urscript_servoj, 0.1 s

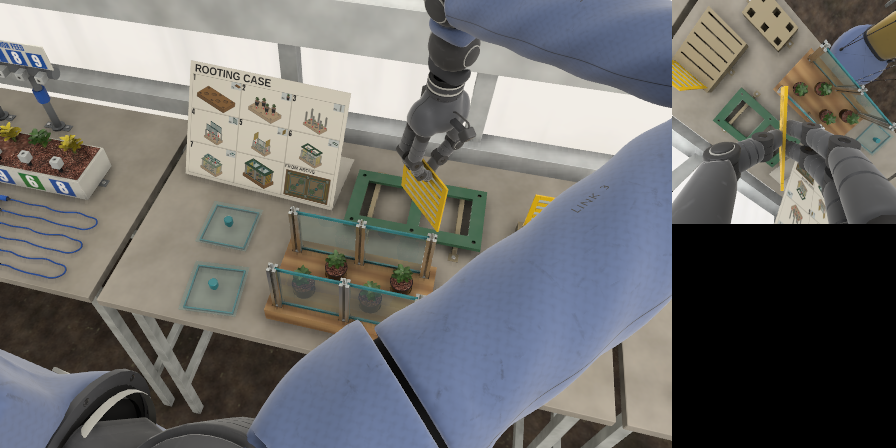R joints 112 44 -119 103 -72 12 15, 775 -303 351, 1 3 -100, -67 74 2, 0, tips 0 -11 176, 15 9 178, -15 10 178. Torso joints 915. Base. Camera 31 -343 1111, 59 17 -79, 27 -96 -1
servoj([1.9485, 0.7722, -2.0699, 1.7964, -1.2596, 0.2150, 0.2573])
rq_move(255)
set_thumb([0.000, -0.011, 0.176])
set_index([0.015, 0.009, 0.178])
set_middle([-0.015, 0.010, 0.178])
set_torso([0.915])
set_base([0.000, 0.000, 0.0000])

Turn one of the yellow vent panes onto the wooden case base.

servoj([1.9395, 0.7335, -2.0301, 1.8548, -1.2654, 0.2200, 0.4975])
set_thumb([0.000, 0.011, 0.164])
set_index([0.015, -0.009, 0.170])
set_middle([-0.015, -0.007, 0.170])
set_torso([0.914])
set_base([0.000, 0.000, -0.0001])
